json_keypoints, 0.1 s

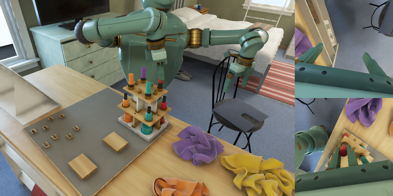R 531 -22 266, 0 21 -98, 100 0 0, 17. L 477 344 174, 0 0 -100, -38 92 0, 110. Camera 1190 -162 634, -81 11 -58, 10 99 5
{"right": {"points": [530.7, -47.4, 383.4, 512.3, -21.6, 266.1, 549.8, -21.7, 266.2]}, "left": {"points": [477.5, 344.2, 293.8, 452.3, 404.2, 173.9, 502.3, 284.2, 173.8]}}

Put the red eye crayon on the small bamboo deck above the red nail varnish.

{"right": {"points": [530.5, -47.6, 376.5, 520.6, -21.8, 259.3, 541.0, -21.8, 259.3]}, "left": {"points": [477.3, 344.3, 293.9, 452.1, 404.1, 173.9, 502.3, 284.2, 174.0]}}
